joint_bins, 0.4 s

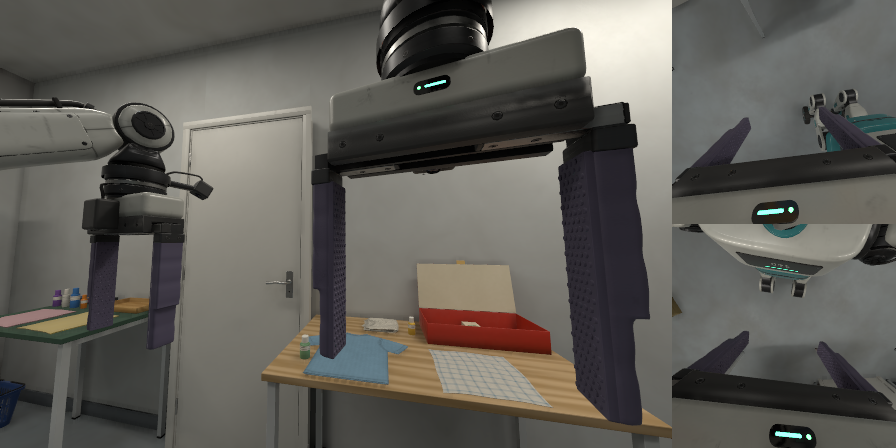R joints 154 -3 -100 54 -28 115 -113, 303 32 1178, 0 0 -100, 0 100 0, 128. L joints 3 138 25 81 139 -115 13, 319 398 1136, 0 0 -100, 0 -100 0, 128. Torso joints 193. Base. Head 23 -5. Camera 151 35 1243, 92 39 8, 39 -92 0

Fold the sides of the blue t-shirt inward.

128 128 128 128 128 128 128 255 128 128 128 128 128 128 128 255 128 128 128 178 128 128
